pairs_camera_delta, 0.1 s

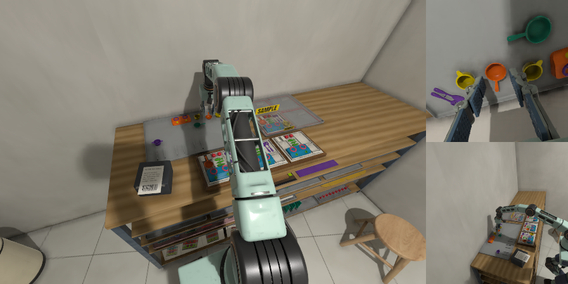R -25 -169 963, -6 53 85, -96 20 -19, 45. Base. Camera 602, 0 -71 -70

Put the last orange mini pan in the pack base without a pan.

position x=+0 y=+7 z=+6 rotation rx=+0.1 ry=+0.0 rz=+0.0 | base forward=+0 left=+0 turn_left=+0.0
